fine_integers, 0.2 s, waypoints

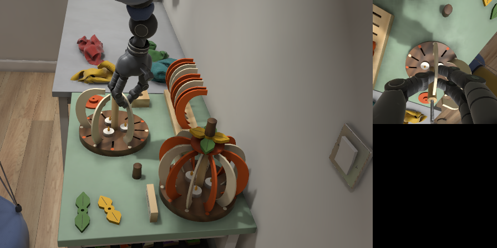R 670 -146 194, -12 14 -98, -90 -44 4, 0, tips 0 -10 176, 15 12 177, -15 11 178. Base. Camera 580 -1170 830, 23 79 -57, 97 -19 13
67020,-14584,19373,-25999,16374,2704,0,0,-1025,17559,1517,1237,17731,-1517,1146,17789,0,0,0

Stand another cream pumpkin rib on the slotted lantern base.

67020,-14677,19042,-26000,16376,2707,0,0,1335,16280,1517,-618,16875,-1517,-1001,16803,1,-2,2
